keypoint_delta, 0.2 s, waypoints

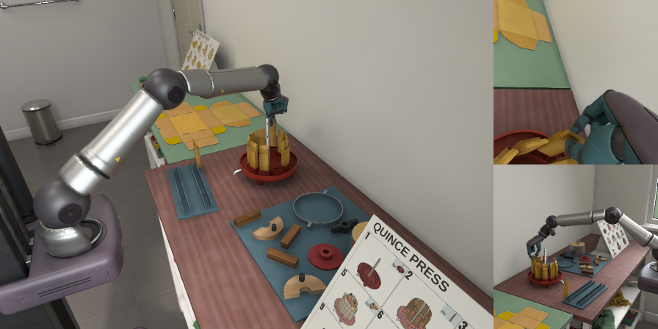R 63 566 1186, 1 100 2, 30 -2 95, 0, tips 15 39 123, 16 57 124, 6 45 63, -10 43 56, -22 42 51. Base. Camera 736, -3 53 85, 100 5 0

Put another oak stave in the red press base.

R499503500501499499501499500t501510497i501490496m500500500r500499500l501500500 B500500500
